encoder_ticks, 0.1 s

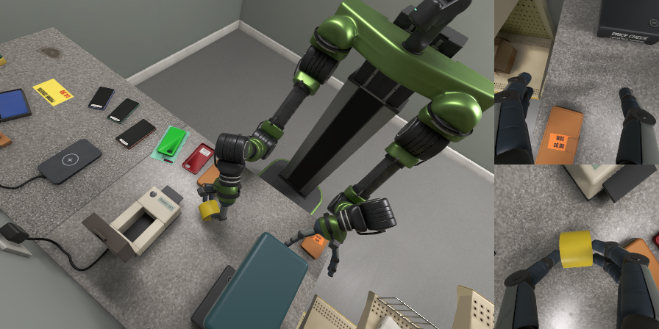R joints -6 43 97 27 -103 129, 701 -123 64, 26 -12 -96, -41 -91 0, 43, tips 0 -31 145, 12 29 147, -12 29 147. L joints 2 24 131 34 -111 112, 592 201 82, 57 16 -80, 22 -98 -4, 126, tips 0 75 145, 12 -74 147, -12 -74 147. Torso joints 470. Camera 917 32 774, -50 -22 -84, -67 71 21
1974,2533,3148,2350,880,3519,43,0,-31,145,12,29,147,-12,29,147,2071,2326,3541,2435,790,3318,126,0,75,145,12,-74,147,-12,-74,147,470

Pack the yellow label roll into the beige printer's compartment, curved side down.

1976,2559,3146,2355,861,3525,26,0,-11,139,12,15,143,-12,15,143,2071,2326,3541,2435,790,3318,126,0,75,145,12,-74,147,-12,-74,147,470
